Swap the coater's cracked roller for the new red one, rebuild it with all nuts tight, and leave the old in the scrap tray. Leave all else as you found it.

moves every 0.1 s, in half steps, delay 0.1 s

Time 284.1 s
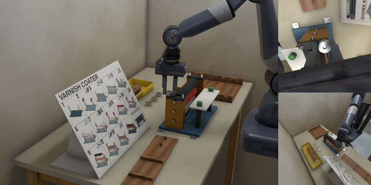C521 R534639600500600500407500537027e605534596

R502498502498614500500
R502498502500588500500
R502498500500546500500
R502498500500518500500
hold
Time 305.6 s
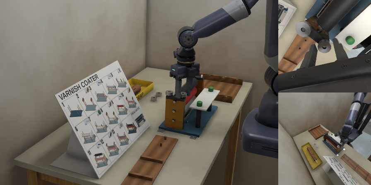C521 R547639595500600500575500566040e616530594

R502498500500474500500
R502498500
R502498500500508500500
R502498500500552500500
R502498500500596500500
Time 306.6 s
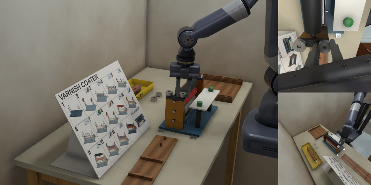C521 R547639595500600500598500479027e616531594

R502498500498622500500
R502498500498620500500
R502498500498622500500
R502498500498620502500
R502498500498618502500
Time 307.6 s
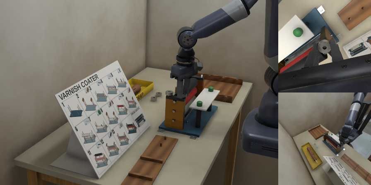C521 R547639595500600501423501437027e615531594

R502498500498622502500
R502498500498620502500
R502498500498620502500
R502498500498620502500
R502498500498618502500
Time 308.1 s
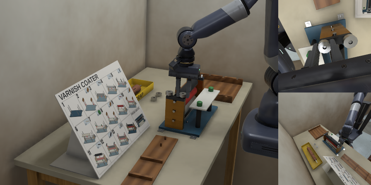C521 R547639595501600501410500544027e615531594

R502498500498618502500
R502498500498612502500
R502498500498568502500
R502498500500526500500
hold
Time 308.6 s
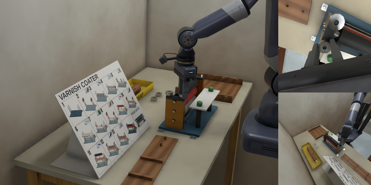C521 R547639595500600500475500597027e616531594

hold
R502498500500500500513
hold
hold
hold
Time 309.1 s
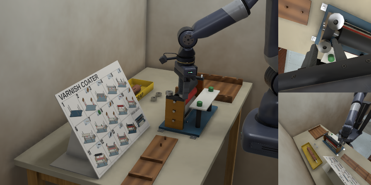C521 R547639595500600500476500597040e616530594

R500500502500492500500
R502500502500450500500
R502500500500404500500
R502498500500384500500
R500498500500380500500
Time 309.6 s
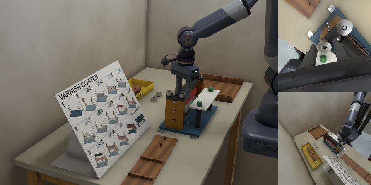C521 R547639595500600500434500575040e616531594

R502500502500378502500
R502500502502380502500
R502498500502378500500
R500498500502380500500
R500500500500380500500
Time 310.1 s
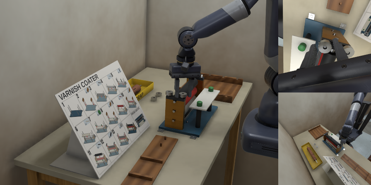C521 R547639595500600500404500472040e616530594

R502500500500382500500
R502500502500380500500
R502498502502382500500
R502498500502380500500
R502500500500380500500
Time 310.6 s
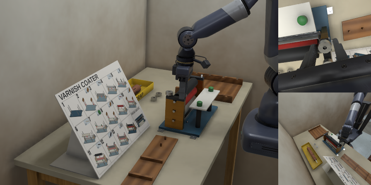C521 R547639595500600500483500402040e616531594

R502500500500380500500
R502500502502380502500
R502498500502378502500
R500498500502382500500
R500498500502380500500
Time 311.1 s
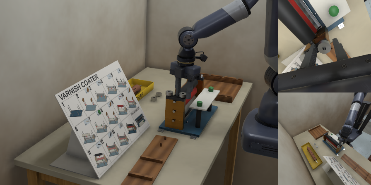C521 R547639595500600500582500442040e616530594

R502500502500380500500
R502500502500378500500
R502500502502378500500
R502498500502378500500
R502498500500390500460
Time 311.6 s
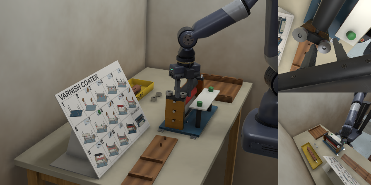C521 R547639595500600500581500558040e616531594

R500500500500432500500
R500500500500474502500
hold
R502500502500510500500
R502500502500552500500
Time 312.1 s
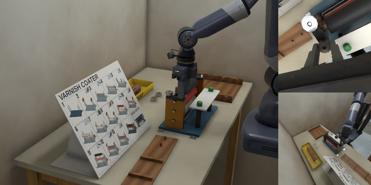C521 R547639595500600500561500579027e616531594

R502500502498596500500
R502500502498616500500
R502500502498618500500
R502500502498622500500
R502500502498622500500
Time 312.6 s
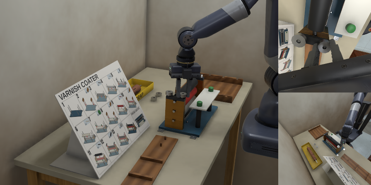C521 R547639595500600500600500501027e616531594

R502500502498618500500
R502500502498618500500
R502500502498620500500
R504500501498620500500
R504500501498622500500
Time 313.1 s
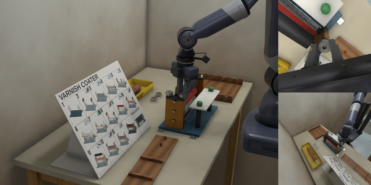C521 R547639595500600501534501406027e616531594

R504500501498620500500
R504500501498618500500
R504500501496622499500
R504500501496620501500
R502500500498618502500
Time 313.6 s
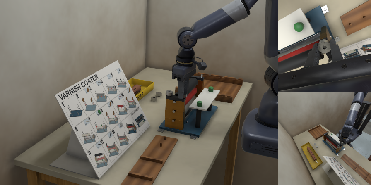C521 R547639595500600501438501422027e615531594

R502500500498618500500
R502500500498620500500
R502500500498618502500
R502500500498620502500
R502500500498622502500
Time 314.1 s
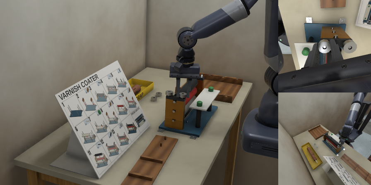C521 R547639595500600501402500522027e615531594

R502500500498618502500
R502500500498620502500
R502500500498612502500
R502500500498570502500
R502500500498526502500
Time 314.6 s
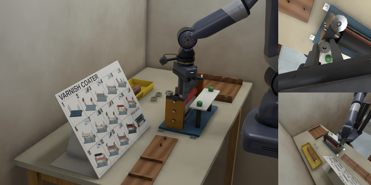C521 R547639595500600500473500596027e616531594

hold
R502500500500500500500
hold
hold
R502500500500500500513
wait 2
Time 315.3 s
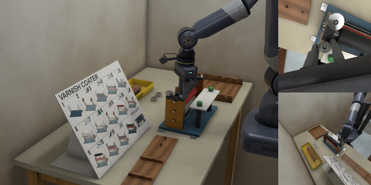C521 R547639595500600500475500597035e616531594

hold
R500498502500492500500
R500498502500452500500
R502498500500408500500
R502500500500388500500
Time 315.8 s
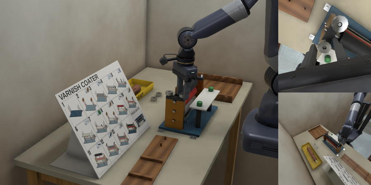C521 R547639595500600500444500583040e615531594

R502500500500384500500
R500500502500386502500
R500498502502384502500
R502498500502382500500
R502500500500384500500
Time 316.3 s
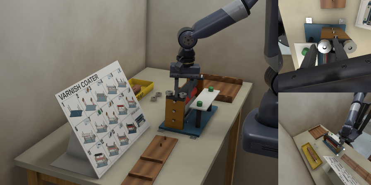C521 R547639595500600500400500498040e616531594

R502500500500384500500
R502498502502384500500
R502498500502382500500
R500500500500386500500
R502500500500384500500
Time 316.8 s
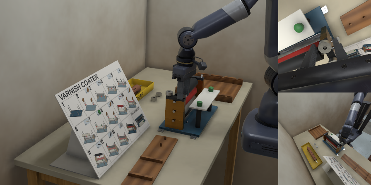C521 R547639595500600500455500410040e616531594

R502500502500384500500
R502498502502386502500
R500498500502384502500
R502498500502382500500
R502500500500392500460
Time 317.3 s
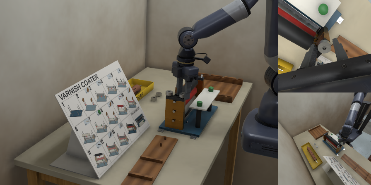C521 R547639595500600500558500419040e616530594

R502500502500432500500
R500500502500476500500
hold
R502500500500500500500
hold
R502500500500508500500
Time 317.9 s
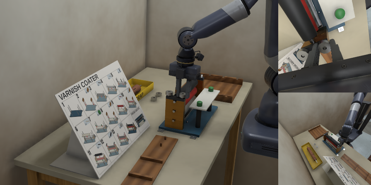C521 R547639595500600500586500449027e615531594

R502500500500546500500
R502500500500588500500
R502500500498608500500
R502500500498610500500
R502500500498612500500
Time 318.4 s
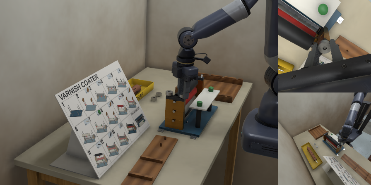C521 R547639595500600500538500407027e616531594

R500500500498610500500
R500500500498612500500
R500500500496612499500
R502500500496614501500
R502500502498612502500
